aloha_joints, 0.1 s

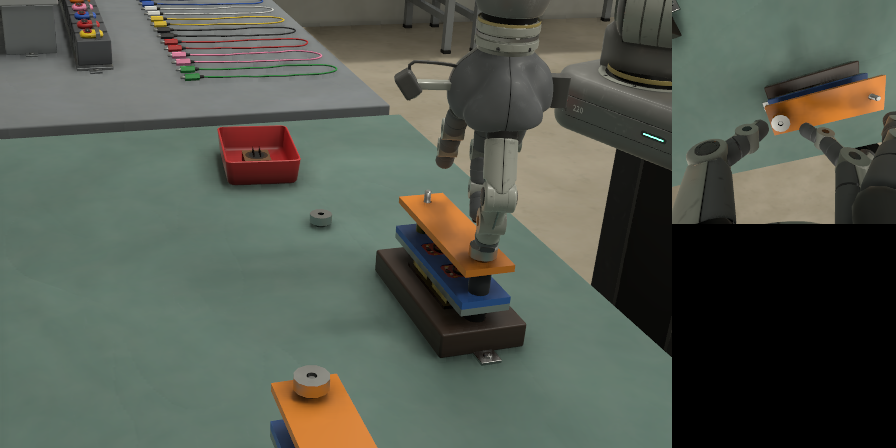R joints -31 19 -15 111 -10 59 124, 525 155 148, 0 0 -100, -60 -80 0, 41, tips 0 -33 175, 30 124 157, 0 32 178, -30 116 164. Torso joints 687. Camera 1179 768 552, -54 -72 -43, -81 58 5
[-0.546, 0.340, -0.263, 1.935, -0.166, 1.030, 2.161, 0.27, 0.000, -0.033, 0.175, 0.030, 0.124, 0.157, 0.000, 0.032, 0.178, -0.030, 0.116, 0.164, 0.687]

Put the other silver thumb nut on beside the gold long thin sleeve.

[-0.473, 0.296, -0.254, 1.963, -0.189, 1.046, 1.941, 0.28, 0.000, -0.033, 0.175, 0.030, 0.124, 0.157, 0.000, 0.032, 0.178, -0.030, 0.122, 0.159, 0.687]
